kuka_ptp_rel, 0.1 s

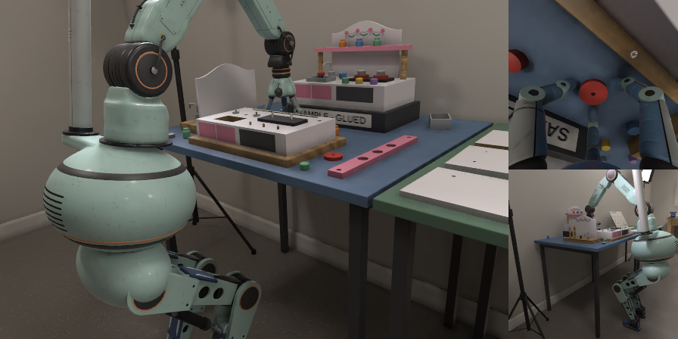R joints -2 26 104 0 38 -93, 467 18 777, 1 0 -100, -10 100 0, 59, tips 0 -38 147, 32 19 147, -33 18 147. Torso joints 156. Base. Camera -485 -850 1060, 64 69 -32, 72 -70 -7

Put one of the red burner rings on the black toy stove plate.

PTP_REL {A1 0.00, A2 0.05, A3 -0.01, A4 0.00, A5 -0.03, A6 0.00}
SET_middle({middle_x 0.0, middle_y 0.1, middle_z -1.1})
